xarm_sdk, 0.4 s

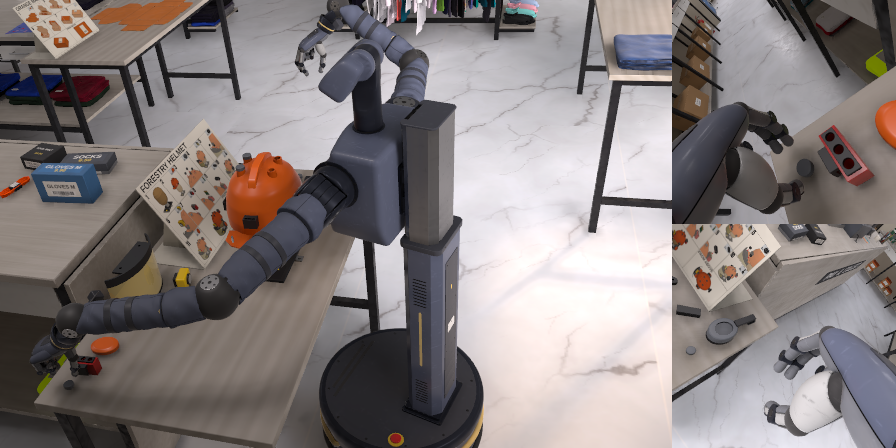R 512 -458 327, 0 0 -100, 76 64 0, 33, tips 15 23 124, 24 70 125, 7 71 125, -10 40 66, -21 40 59. L 496 725 64, 3 1 -100, -96 -27 -3, 38, tips 15 -20 124, 24 -74 125, 6 -73 125, -10 -40 66, -22 -39 59. Base. Camera -664 1247 1163, 46 -68 -58, -86 -50 -9
right.set_servo_cartesian([512.1, -458.0, 327.4, -179.9, 0.0, 130.1])
right.set_gripper_position(290)
right.move_thumb(15.4, 22.8, 124.4)
right.move_index(24.1, 70.4, 125.0)
right.move_middle(6.5, 70.7, 124.8)
right.move_ring(-10.2, 40.1, 65.8)
right.move_little(-21.2, 39.5, 59.4)
left.set_servo_cartesian([496.5, 725.0, 63.8, -178.3, 0.0, -74.6])
left.set_gripper_position(337)
left.move_thumb(14.6, -20.4, 124.3)
left.move_index(24.2, -73.6, 124.9)
left.move_middle(6.4, -73.4, 125.2)
left.move_ring(-10.2, -40.3, 66.2)
left.move_little(-21.5, -38.7, 59.3)
base.move(0.0, 0.0, 0.0)

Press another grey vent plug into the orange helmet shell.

right.set_servo_cartesian([511.8, -458.9, 327.1, -179.9, 0.0, 130.2])
right.set_gripper_position(287)
right.move_thumb(15.5, 22.5, 124.4)
right.move_ring(-10.2, 40.0, 65.8)
right.move_little(-20.9, 39.6, 59.5)
left.set_servo_cartesian([498.9, 728.5, 54.6, -178.2, 0.1, -74.6])
left.set_gripper_position(339)
left.move_thumb(14.7, -20.2, 124.4)
left.move_middle(6.4, -73.0, 125.2)
left.move_ring(-10.2, -40.4, 66.3)
left.move_little(-21.2, -38.6, 59.2)
